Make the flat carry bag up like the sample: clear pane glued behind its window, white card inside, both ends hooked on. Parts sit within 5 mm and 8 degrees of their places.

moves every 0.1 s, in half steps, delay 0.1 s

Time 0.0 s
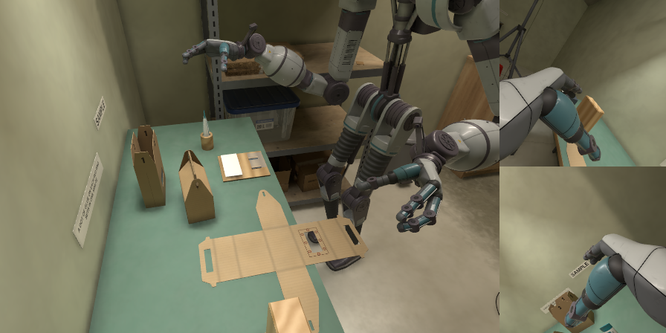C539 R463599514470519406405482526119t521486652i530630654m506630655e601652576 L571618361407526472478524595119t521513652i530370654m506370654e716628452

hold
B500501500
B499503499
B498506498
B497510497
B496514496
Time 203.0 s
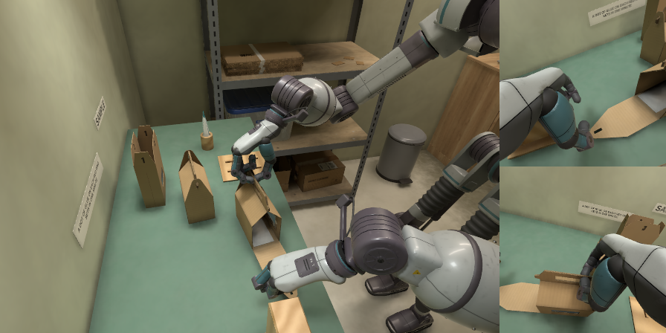C539 R503640399505594465401501489000t524547632i528565634m509556579e587637507 L519656336494597525597500525028t524475633i525408635m509446593e656633301

R502500500498500500500 L527558515502486502500
R500498502 L519554512504490502500
R498496504498500500500 L509546507
R497496506496500498500 L502540504502498502500
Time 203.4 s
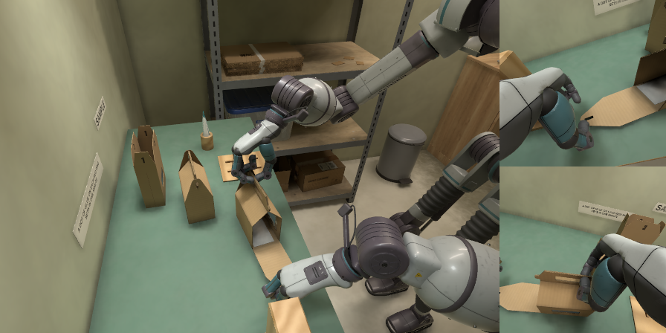C539 R503640399505593464401501489000t524547632i528565634m509556579e587637507 L523667339490596527594500533026t524474633i525409635m509446593e664639305

R497498508494500497500 L500536502502500500500
R497498508 L500528500504500500500
R497496506496500500500 L500520500t500498500i500502500
R500498504 L500510502m500500499
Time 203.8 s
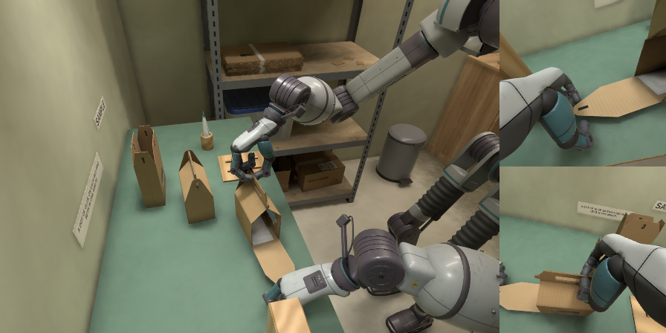C539 R502639400506592462401502489000t524547632i528565634m509556579e588637509 L524675340489595529594500534026t524474633i525409635m509446593e666641307

R500498502498500498500 Lt501495499i501505499m500500496
L500500502t500498500i500502500m500500499
Lm500500501
Rt503509496m500500499 L500502502t500497499i500503499m500500499
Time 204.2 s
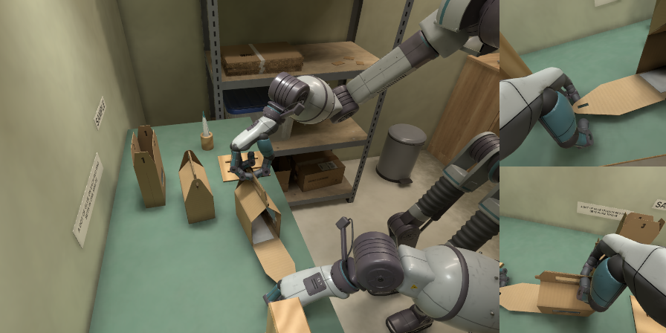C539 R502639401507592460401503489000t524547632i528565634m509556579e588637509 L523676340489595529594500534021t524471633i525413635m509445591e666642308

R500500500 Lt500499500i500503500m500500501
Lt500496500i500504500
Lt500500501i500500501
Lt500497499i500503499m500500499
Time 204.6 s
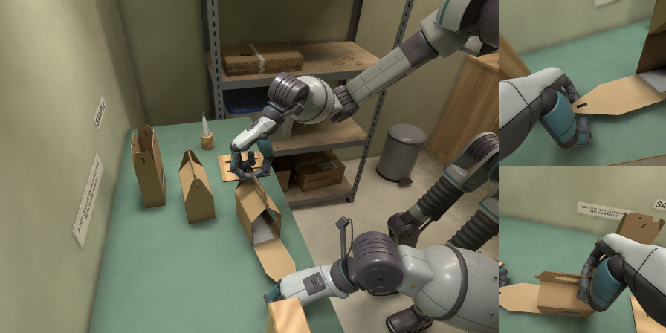C539 R502639401507592460401503489000t524547632i528565634m509556578e588637509 L523676340489595529594500534018t524469633i525416635m509446592e666642308

Lt500501500i500501500m500500501
Lt500499500i500501500
Lt500497499i500503499m500500499
Lt500499500i500501500m500499500
Lt500497500i500503500m500500501
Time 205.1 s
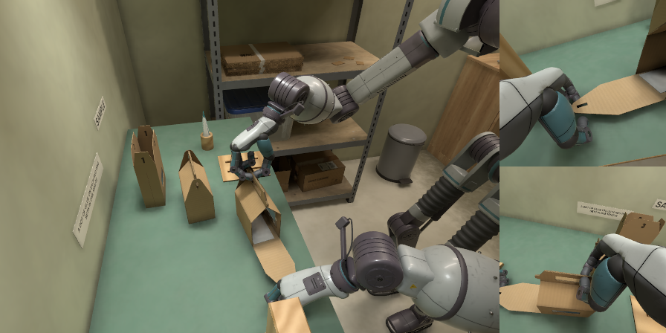C539 R502639401507592460401503489000t524547632i528565634m509556578e588637509 L523676340489595529594500534013t524466633i526419634m509446592e666642308

Lt500499500i500501500m500500501
Lt500496499i500504499m500501497
Lt500499500i500501500m500500499
Lt500499500i500502500
Lt500496499i500504499m500500497
Lt500499501i500502501m500500501
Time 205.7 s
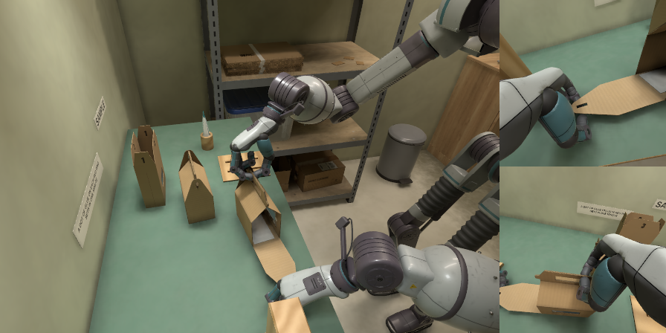C539 R502639401507592460401503489000t524547632i528565634m509556578e588637509 L523676340489595529594500534009t524463633i526422634m509446592e666642308

Lt500500501i500500501
Lt500497499i500503499m500500501
Lt500499500i500499500m500500501
Lt500498499i500503499m500500499
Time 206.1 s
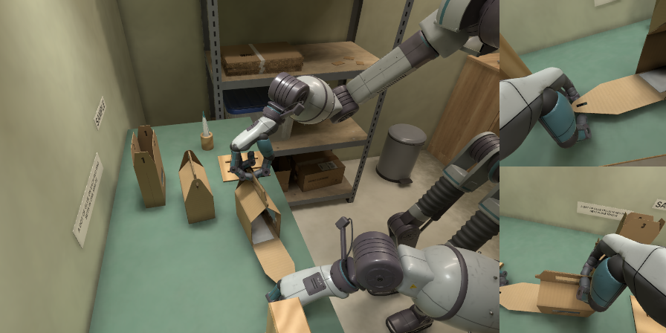C539 R502639401507592460401503489000t524547632i528565634m509556578e588637509 L523676340489595529594500534006t524461633i526424635m509446592e666642308

Lt500501501i500498501m500500501
hold
hold
R500502498502500502500 L498496502t500499500i500501500
R503504494504500502500 L498490502t500497499i500503499m500500498
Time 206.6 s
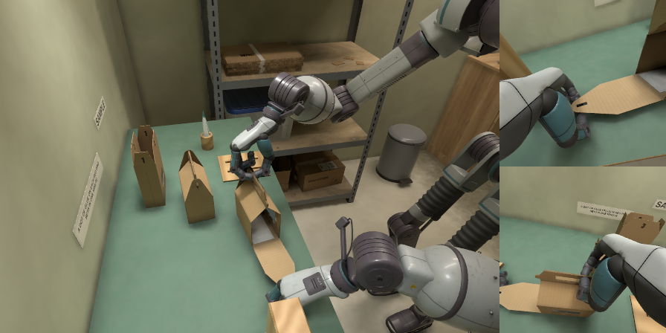C539 R502639401507592460401503489000t524547632i528565634m509556578e588637509 L523676340489595529594500534005t524460633i527423635m509446592e666642308

R503506490506500503500 L498484504502502500500t500499500i499500500m500500501
R503506488508500503500e491492493 L497478506504502500500t500497499i500502499m500500499
R503506490508500503500 L497470508504500502500t501495498i501504498m500500496
R503504492506500501500 L495462512504500502500t500494498i501506498m500501496
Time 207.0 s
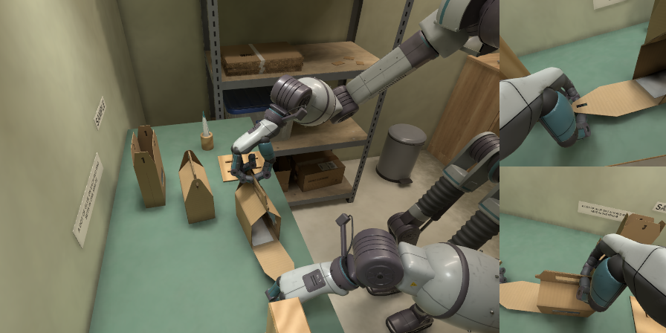C539 R503640399505593464401501489000t524547632i528565634m509556578e587637508 L523673341489595530594500533003t524459633i527425635m509446592e665641308

R503506494504500500500 L494454515506500501500m500500496
L492448519506500501500t499504502i499497502m500500503
L489446527504500502500t499506503m500500503
L488448533504500502500m500500503
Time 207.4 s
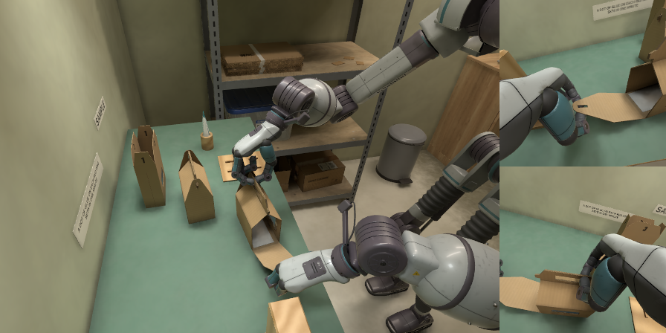C539 R503640398504594467401501489000t524547632i528565634m509556578e586636507 L522663344488593534594500534000t524454631i527429633m509446588e663641308

L486448539504500500500t500502501m500499503
L486454541504500500500m500499502
L483458542504500500500
L483466544506500501500
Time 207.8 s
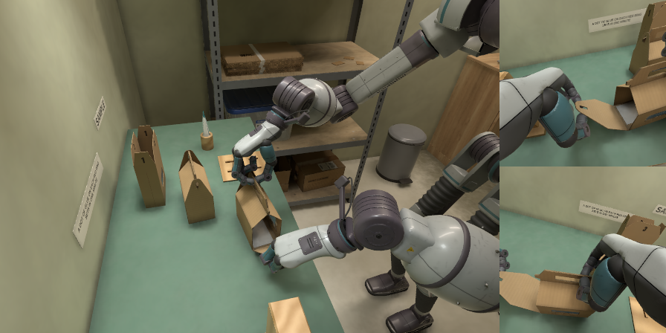C539 R503640398504594467401501489000t524547632i528565634m509556578e586636507 L519653352487592536594500534003t524459634i527425635m509446593e656641310

L483472542506500503500
L486478541
L486484537
L486486533
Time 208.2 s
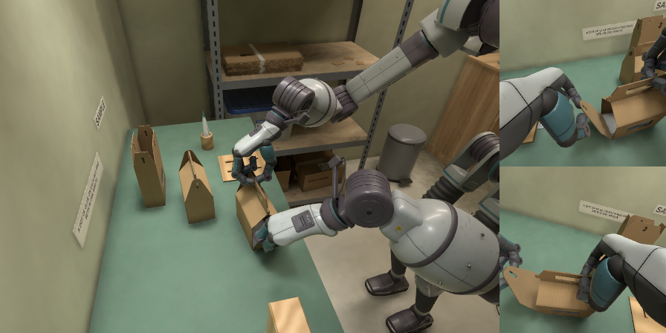C539 R503640398504594467401501489000t524547632i528565634m509556578e586636507 L516646361486591539594500534003t524459633i527425635m509445593e650642314

L489492525
L494494517
L497496512
hold
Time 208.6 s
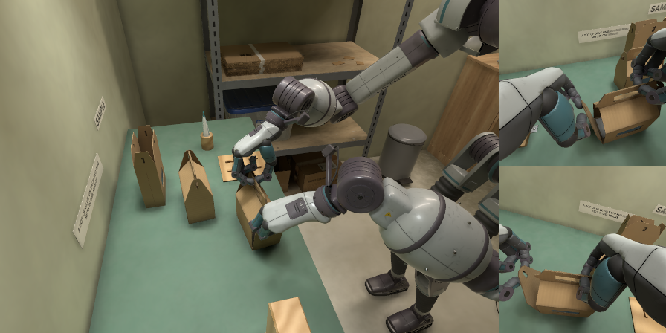C539 R503640398504594467401501489000t524547632i528565634m509556578e586636507 L514644367486591539594500534003t524459633i527425635m509445593e646642317

hold
hold
L498500502502502500500
L497500506
L497500510502502500500
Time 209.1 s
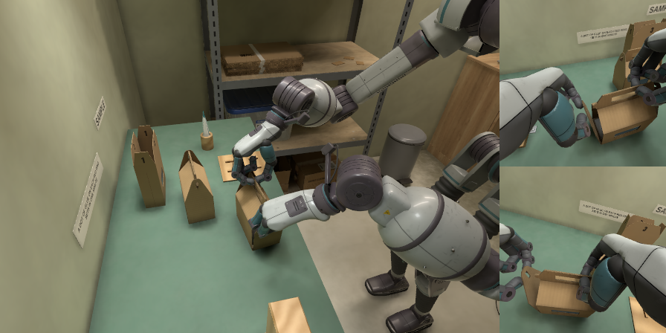C539 R503640398504594467401501489000t524547632i528565634m509556578e586636507 L513644368486591540594500533003t524459633i527425635m509445593e645642318

L497500512e494496499
L495500510
L495500508
L497502510
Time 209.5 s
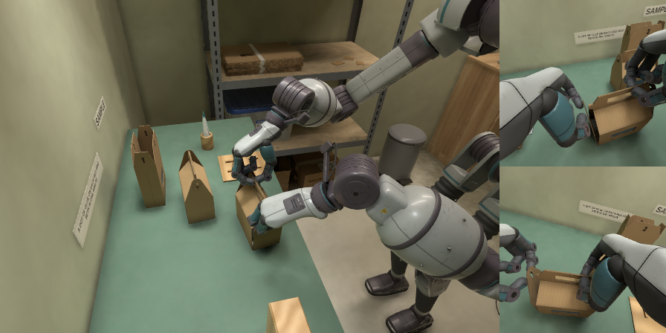C539 R503640398504594467401501489000t524547632i528565634m509556578e586636507 L513643370486590541595500532003t524459633i527425635m509445593e644642318

L497500510
L497500508
L497500506
L497502506
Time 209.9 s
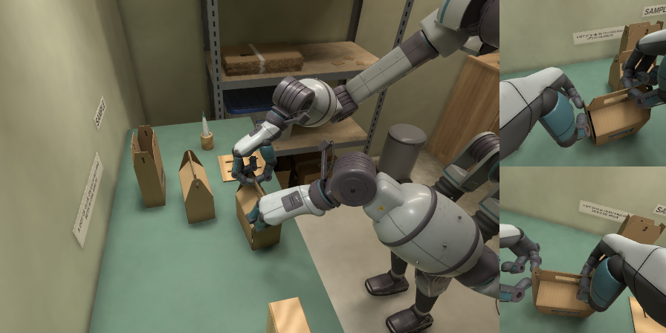C539 R503640398504594467401501489000t524547632i528565634m509556578e586636507 L512643372486590541595500532003t524459633i527425635m509445593e643642319

L497500506
L497500508
hold
L497500506
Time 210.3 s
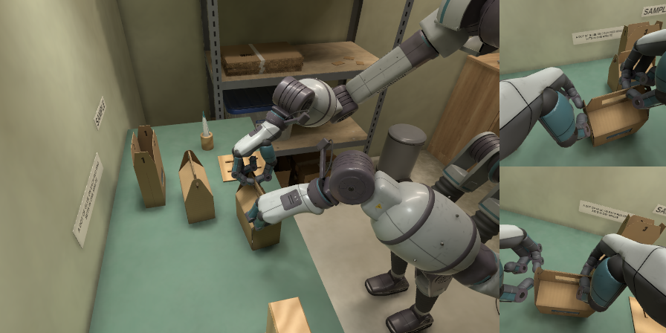C539 R503640398504594467401501489000t524547632i528565634m509556578e586636507 L512644373486590541595500532003t524459633i527425635m509445593e643642320

hold
hold
Rt503508497i501493496 L500500500i500499501
R500502500t501504498i500496498 L503500490t501501500i500498501
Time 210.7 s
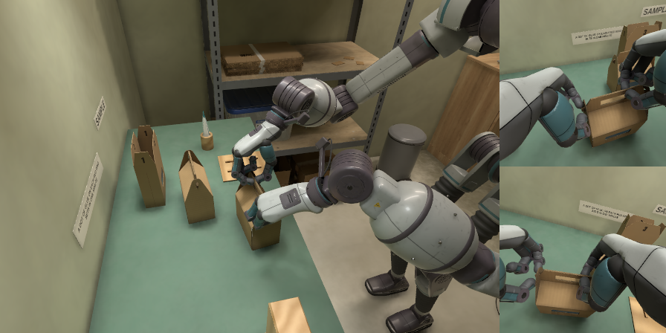C539 R503640398504594467401501489000t524547632i528565634m509556578e586636507 L511643374486590541595500533003t524459633i527425635m509445593e642643321

R500500500t500499500i500499500 L508496481t500501500
Ri500501500 L518488468498500502500t500504500i499496500
L527476457498500504500t500501500i500499500
Rt500499500i500501500 L541454456495500508500t500504500i499497499
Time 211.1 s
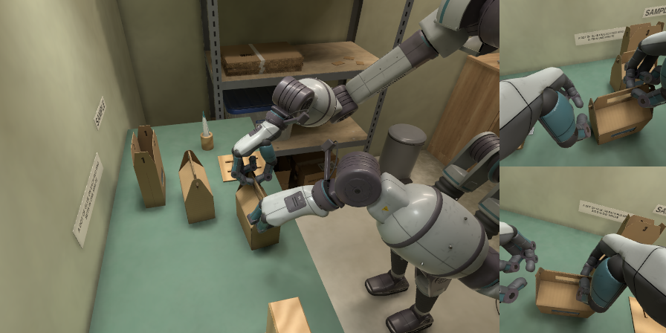C539 R503640398505594467401501489000t524545633i528566634m509556578e586636507 L514642369485591540595501533007t524461633i526422636m509445593e645642318

Ri500502500 L554436462491500513500t500501500i500500499
R500498500t500494501i499506500m500500502 L560428466490500515500t500504500i499496500
Rt500490501i498513500m500499507 L562428466490500515500t500501500i500499500
Rt500489501i498512500m500498509 L560426466490500515500t500504500i499496500
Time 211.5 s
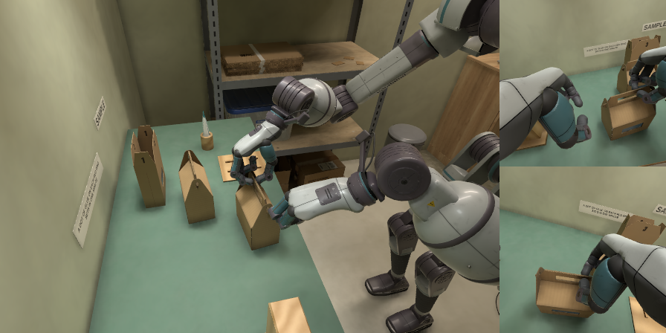C539 R503640398505594467401501489001t524542633i527570634m509556579e586636507 L525628360476591534594513533011t524464633i526420635m509445593e654639309

Rt500494500i499508501m500498509 L558430466490500515500t500502500i500499500
Rt500499500m500500507 L547444473493500511500t500505500i499496500
Rm500500505 L534460481495500508500t500507500i499493500
L517480492498500504500t500509502i499491500
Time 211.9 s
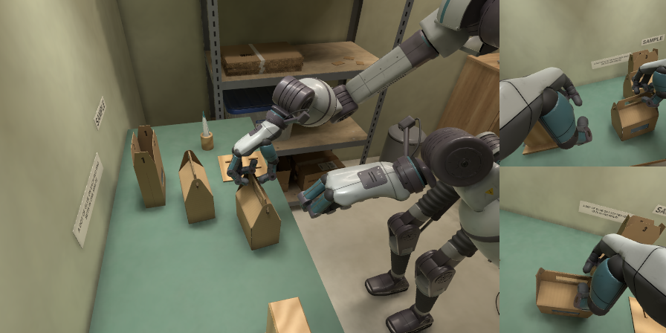C539 R503640398504594467401501489012t524535633i526581635m509554590e586636507 L536615354466590528592524532016t524467633i525417635m509445593e664635301

Rm499501504 L504494496t500506500
hold
Rm499501504
Rm500501504
